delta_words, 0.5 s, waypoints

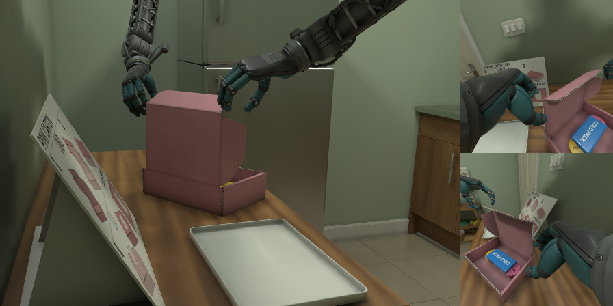R -196 168 1219, 45 84 -30, -34 -15 -93, 50, tips 15 14 124, 21 79 125, 4 79 125, -13 80 122. L 16 119 970, -44 86 25, 80 25 54, 50, tips 15 -14 124, 21 -80 126, 4 -79 126, -12 -80 121. Base. Camera 365, 0 23 97, 100 -2 0

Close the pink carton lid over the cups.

R left 55 up 23 near 103 tipaway 6 ccw 14 tipright 9 open 1t500500500m501500500 L left 7 down 28 near 60 tipaway 17 cw 13 tipright 6 close 1t500500500m500499499r500500500 B500500500
